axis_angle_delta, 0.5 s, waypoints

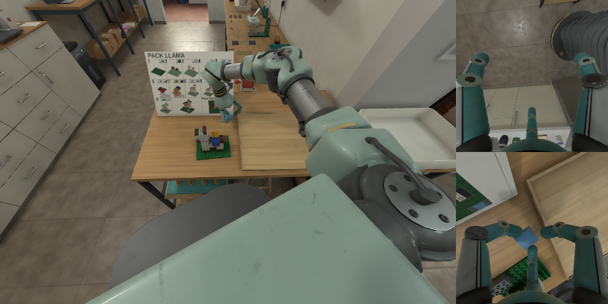R 599 -307 895, -10 -29 -95, -98 -16 15, 33, tips 0 -26 132, 20 12 131, -21 13 132. L 291 449 1166, 0 0 -100, 0 -100 0, 142, tips 0 82 147, 71 -41 147, -71 -41 147. Base. Head -27 56. Camera 89 -30 1437, 50 -25 -83, -45 -89 0

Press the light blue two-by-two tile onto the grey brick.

right position: -2.0 15.9 0.1; rotation: -0.01 0.04 -1.00 1.1; gripper: 3.0; thumb: 0.0 0.3 -0.1; index: 0.0 0.0 0.0; middle: 0.1 -0.3 -0.1
left position: 0.0 0.0 0.0; rotation: -0.71 -0.65 -0.28 0.1
base: 0.0 0.0 0.0
